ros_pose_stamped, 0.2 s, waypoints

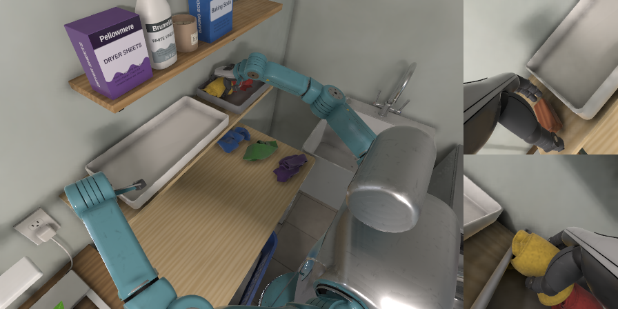R 739 -252 1197, 28 -2 -96, 96 -9 28, 36, tips 15 21 124, 21 73 125, 4 72 125. L 649 341 1194, 0 0 -100, -99 17 0, 83, tips 15 2 125, 21 -96 125, 4 -96 126. Base. Camera 205 432 1787, 37 -55 -75, -81 -58 3
right_pose: {position: {x: 0.7393, y: -0.2515, z: 1.1971}, orientation: {x: 0.730, y: 0.668, z: 0.097, w: 0.102}}
right_gripper: {position: 0.0363}
right_thumb: {thumb_x: 0.0151, thumb_y: 0.0212, thumb_z: 0.1242}
right_index: {index_x: 0.0212, index_y: 0.0729, index_z: 0.1254}
right_middle: {middle_x: 0.0039, middle_y: 0.0719, middle_z: 0.1252}
left_pose: {position: {x: 0.6493, y: 0.3406, z: 1.1941}, orientation: {x: -0.644, y: 0.765, z: 0.001, w: 0.003}}
left_gripper: {position: 0.0834}
left_thumb: {thumb_x: 0.0149, thumb_y: 0.0020, thumb_z: 0.1248}
left_index: {index_x: 0.0209, index_y: -0.0964, index_z: 0.1251}
left_middle: {middle_x: 0.0038, middle_y: -0.0964, middle_z: 0.1255}
base: {forward: 0.0000, left: 0.0000, turn_left: 0.000}

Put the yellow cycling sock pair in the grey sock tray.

right_pose: {position: {x: 0.7395, y: -0.2519, z: 1.1976}, orientation: {x: 0.730, y: 0.667, z: 0.100, w: 0.109}}
right_gripper: {position: 0.0487}
right_thumb: {thumb_x: 0.0151, thumb_y: 0.0126, thumb_z: 0.1240}
right_index: {index_x: 0.0208, index_y: 0.0770, index_z: 0.1256}
right_middle: {middle_x: 0.0039, middle_y: 0.0770, middle_z: 0.1255}
left_pose: {position: {x: 0.6491, y: 0.3403, z: 1.1948}, orientation: {x: -0.644, y: 0.765, z: -0.002, w: 0.004}}
left_gripper: {position: 0.0829}
left_thumb: {thumb_x: 0.0150, thumb_y: 0.0024, thumb_z: 0.1247}
left_index: {index_x: 0.0208, index_y: -0.0965, index_z: 0.1250}
left_middle: {middle_x: 0.0038, middle_y: -0.0962, middle_z: 0.1255}
base: {forward: 0.0003, left: -0.0003, turn_left: 0.000}
